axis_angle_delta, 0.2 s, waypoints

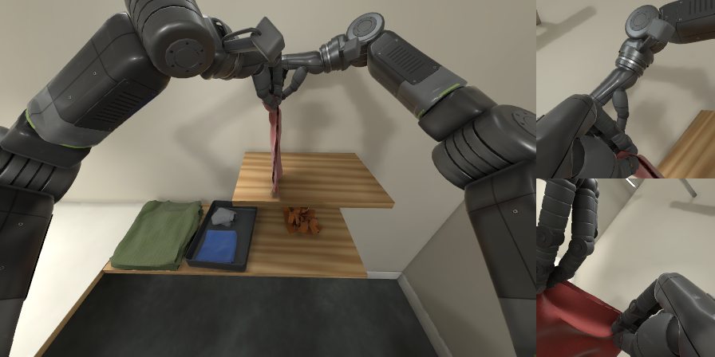R 595 -19 606, 14 48 -87, 23 83 50, 0, tips 13 40 124, 22 49 125, 4 51 125, -12 47 121, -28 49 110. L 485 -16 624, 47 -30 -83, -70 44 -56, 0, tips 13 -36 124, 18 -49 125, 4 -49 125, -12 -47 122, -27 -55 108. Base. Head 0 35. Camera 81 0 707, 81 0 -58, 0 -100 0

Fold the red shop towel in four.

right position: 0.0 -1.2 -0.8; rotation: -0.66 0.38 0.65 1.7; thumb: 0.4 1.9 -0.7; index: -0.2 -1.0 -0.5; middle: 0.1 -0.5 -0.2; ring: 0.0 0.0 0.0; little: 0.0 0.0 0.0
left position: 0.0 -1.3 -1.0; rotation: -0.06 0.11 0.99 0.2; thumb: 0.4 -1.8 -0.7; index: 0.1 1.2 -0.5; middle: 0.0 0.4 -0.2; ring: 0.0 -0.1 0.0; little: 0.0 0.1 0.0
base: 0.0 0.0 0.0
